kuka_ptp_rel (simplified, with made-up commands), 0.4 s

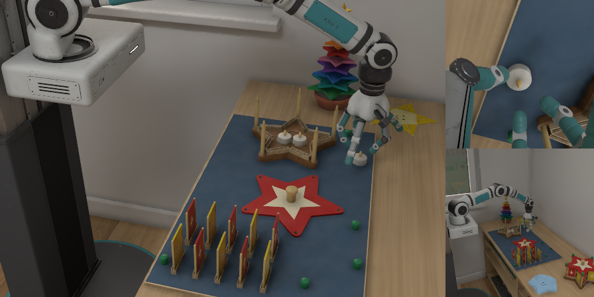R joints -16 72 50 0 58 -133, 745 195 828, -1 0 -100, -85 53 1, 48, tips 0 -32 147, 113 -37 129, 19 26 147, -19 26 147, -113 -36 129. Torso joints 725. Base. Camera 691 -1012 1561, -21 81 -54, 97 25 0

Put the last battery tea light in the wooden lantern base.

PTP_REL {A1 -0.02, A2 3.73, A3 -2.96, A4 0.00, A5 -0.78, A6 0.02}
GRIP(47.8)
